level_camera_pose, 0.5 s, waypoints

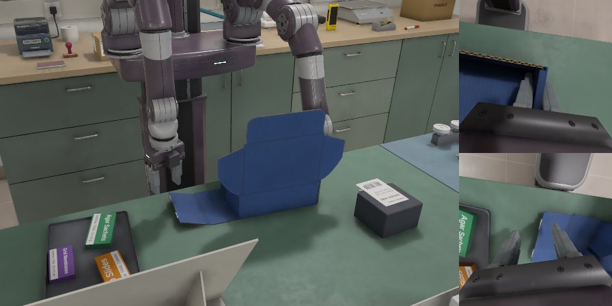R -165 609 986, -4 99 10, 74 -4 67, 57. L 207 661 1130, -11 89 44, 95 -5 32, 15. Base. Camera 689, 0 46 89, 100 -1 0
R459652496496599510574496567057 L552665533489589544595495532015 B500500500

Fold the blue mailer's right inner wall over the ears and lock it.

R448665495496599513594499534057 L552667533487586550594494534013
